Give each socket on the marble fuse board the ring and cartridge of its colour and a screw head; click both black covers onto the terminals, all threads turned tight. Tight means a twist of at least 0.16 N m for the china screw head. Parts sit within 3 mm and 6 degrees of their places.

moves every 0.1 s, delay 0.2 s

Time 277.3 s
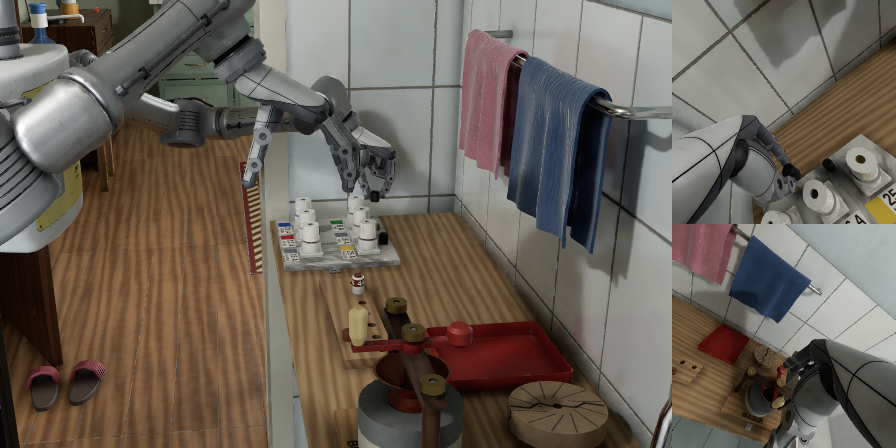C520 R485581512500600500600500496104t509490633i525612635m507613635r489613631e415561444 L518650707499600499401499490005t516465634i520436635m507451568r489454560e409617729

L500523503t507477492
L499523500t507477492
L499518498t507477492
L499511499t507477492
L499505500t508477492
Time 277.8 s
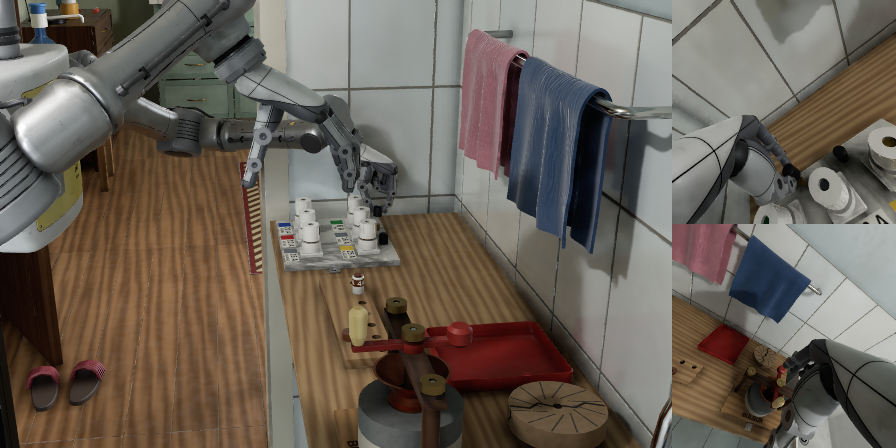C520 R485581512500600500600500496104t509490633i525612635m507613635r489613631e415561444 L519661711500600500401500486005t516465634i520436636m507451568r489454560e408622727

Lt508477492
Lt508477492
Lt508477492
Lt508477492
Lt509477492
L499498499t509477492
Lt509477492
L499499499t509477492
Lt509477492
Lt509477492
Lt510477492
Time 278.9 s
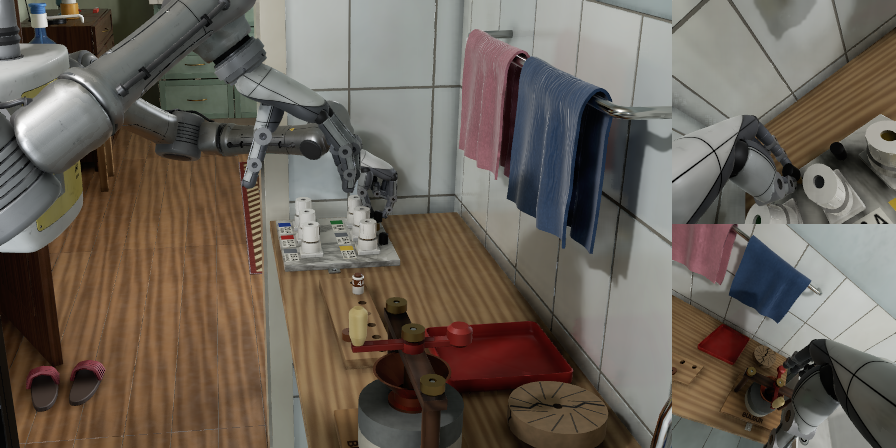C520 R485581512500600500600500496104t509490633i525612635m507613635r489613631e415561444 L519663711500600500401500486005t516465634i520436636m507451568r489454560e408624726

L498499500t510477492
L497499501t510477492i501523491
L498500502t510477492
L499502501t510477492i503522492
L499503500t510478492
L499503500t510479492i504523491
L499504500t510479492
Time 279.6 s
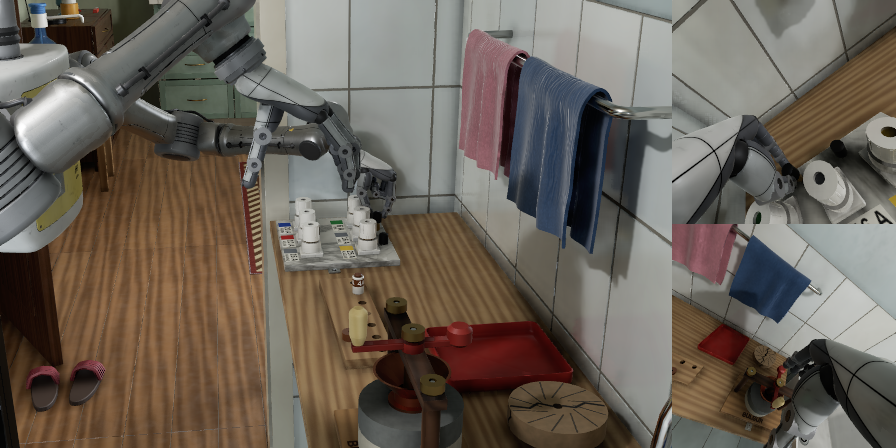C520 R485581512500600500600500496104t509490633i525612635m507613635r489613631e415561444 L519664712500600500401500486004t516464634i517435636m507451568r489454560e407624726

L499504499t510479492
L499504499t510480493
L499504500t510480493
L499504500t510480493
L499504500t509480492i504524490
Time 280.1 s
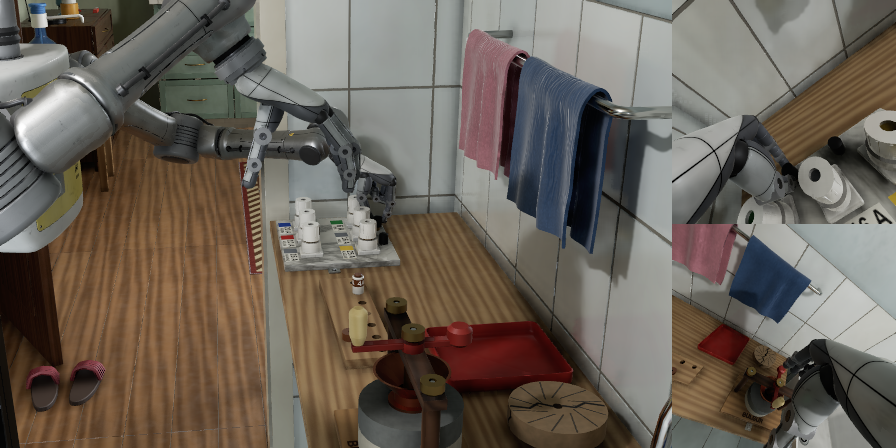C520 R485581512500600500600500496104t509490633i525612635m507613635r489613631e415561444 L519667712500600500401500486004t516463634i517434636m507451568r489454560e407625725

L499503500t509480492
Lt509479493
Lt510479492i504522491
Lt510479492
Lt510478492i504523491
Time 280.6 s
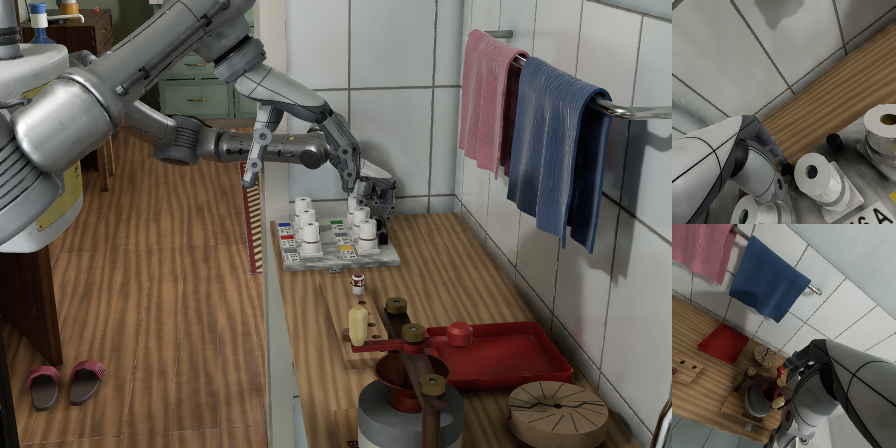C520 R485581512500600500600500496104t509490633i525612635m507613635r489613631e415561444 L519669712500600500401500486004t516464634i517435636m507451568r489454560e407626725

Lt509479493
Lt510474490i506528488
L499500500t511461481i509540478r500500501
L499501500t511458477i510543474
L499502500t511458477
L499504499t511459477i511544473r500500499
